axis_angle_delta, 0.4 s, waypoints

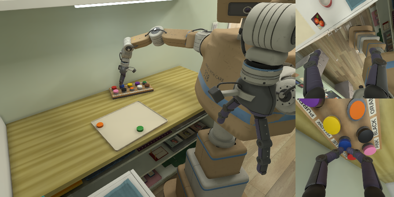R 466 -627 67, 24 -9 -97, 35 94 0, 6, tips 0 -10 146, 0 12 147. L 225 341 370, 0 0 -100, 0 -100 0, 126, tips 0 75 146, 0 -74 147. Base. Camera 465 595 661, -13 -84 -52, -98 17 -3

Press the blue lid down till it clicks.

right position: -0.1 0.1 -0.2; rotation: 0.04 0.98 0.22 0.7; gripper: 0.0; thumb: 0.0 0.6 -0.1; index: 0.0 -0.7 -0.2
left position: 0.0 0.0 0.0; rotation: -0.70 -0.72 0.04 0.1
base: 0.0 0.0 0.0
